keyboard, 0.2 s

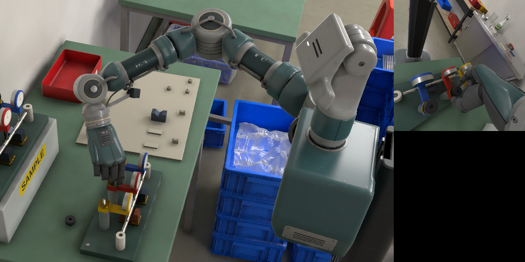R -100 1054 992, 0 100 1, 46 0 -89, 17, tips 15 24 125, 16 69 126, 6 44 74, -10 40 66, -21 39 60. Base. Camera 1183, 6 67 74, 100 -10 0

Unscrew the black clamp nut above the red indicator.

> a1 e24 x1
